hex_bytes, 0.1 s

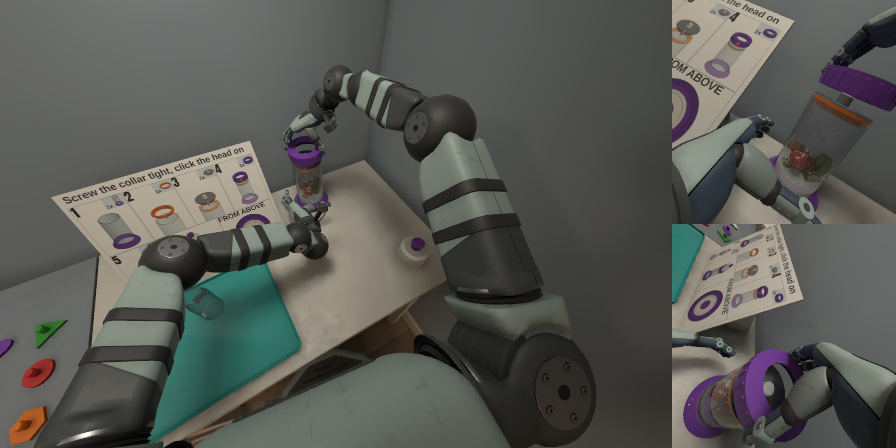R -90 398 550, 0 100 0, -98 0 22, 81, tips 13 -15 101, 18 94 102, 4 93 104, -10 91 102. L -85 522 480, 33 26 91, 94 -1 -34, 81, tips 13 31 89, 18 -110 90, 3 -111 91, -11 -111 88. Base. Head -20 54. Camera 612, 0 81 58, 100 0 0

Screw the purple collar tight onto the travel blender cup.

8008008008008008000008008008008008008008008008008008008008067B1831800800800000800800800800800800800800800800800800800800800800800
